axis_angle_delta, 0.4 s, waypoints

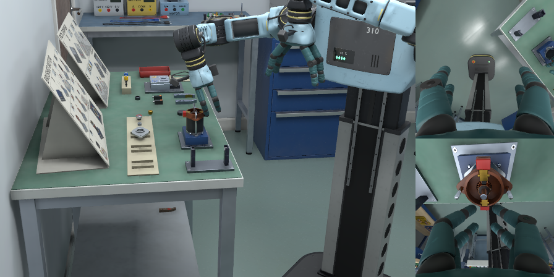R 376 -337 108, -21 25 -95, -72 -69 -2, 26, tips 19 -21 131, 19 21 131, -19 19 131, -19 -20 131. L 408 -52 273, 0 0 -100, 0 -100 0, 112, tips 19 66 131, 19 -66 131, -19 -66 131, -19 66 131. Base. Camera 1591 556 657, -74 -55 -40, -60 80 2

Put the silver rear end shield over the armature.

right position: 0.0 0.0 3.7; gripper: 2.6; thumb: 0.0 -0.1 0.0; index: 0.0 0.1 0.0; middle: 0.0 0.1 0.1; ring: 0.0 -0.1 0.0
left position: 0.0 0.0 0.0
base: 0.0 0.0 0.0
